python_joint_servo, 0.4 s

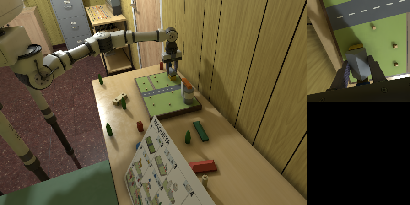R joints -46 93 96 50 84 88 79, 876 246 88, 0 0 -100, -99 -12 0, 39. Torso joints 607. Base. Camera 646 -781 686, 8 78 -62, 98 -16 -8
arm.servo_j([-0.806, 1.623, 1.668, 0.877, 1.465, 1.528, 1.384])
arm.gripper.move(0.039)
torso.move(0.607)
base.move(0.000, 0.000, 0.000)

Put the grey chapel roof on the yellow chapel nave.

arm.servo_j([-0.806, 1.609, 1.675, 0.879, 1.472, 1.513, 1.383])
arm.gripper.move(0.029)
